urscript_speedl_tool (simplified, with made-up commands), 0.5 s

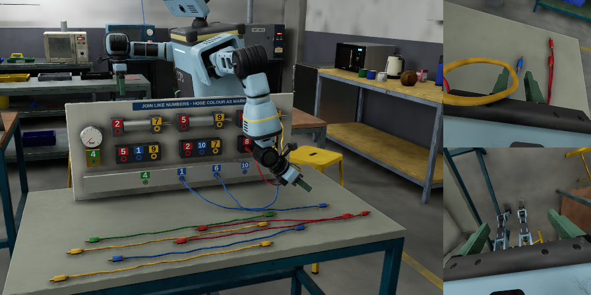R -446 345 1918, 0 100 0, -34 0 94, 110. L 304 585 1407, 73 63 26, 33 1 -94, 29. Base. Camera 671, 0 30 95, 100 -1 0

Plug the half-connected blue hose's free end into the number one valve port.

right: speedl(in_tool([0.000, 0.000, 0.000, 0.00, 0.00, 0.00]), a=5)
right: rq_move(0)
left: speedl(in_tool([0.037, 0.015, 0.052, -0.16, 0.00, 0.13]), a=5)
left: rq_move(188)
set_base([0.000, 0.000, 0.000])
